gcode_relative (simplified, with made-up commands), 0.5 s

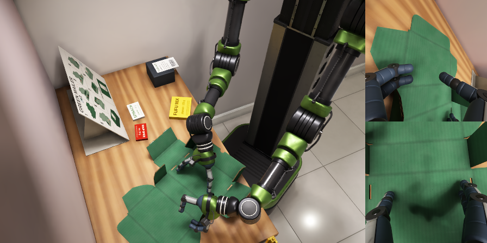R 580 -13 19, 43 -3 -90, 0 -100 4, 126, tips 0 -75 146, 12 74 147, -12 73 147. L 738 74 61, 53 -50 -68, -1 -81 59, 45, tips 0 32 130, 12 -30 130, -12 -31 130. Base. Camera 1060 364 1158, -46 -41 -79, -66 75 -1

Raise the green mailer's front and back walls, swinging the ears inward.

T1 G91 G1 X0.0 Y0.0 Z0.0 A0.0 B0.0 C0.0 S116.4
T1 M100 (thumb) 0.0 -1.0 -0.2
T2 G91 G1 X-14.7 Y-1.6 Z-1.0 A0.0 B0.0 C0.0 S45.7
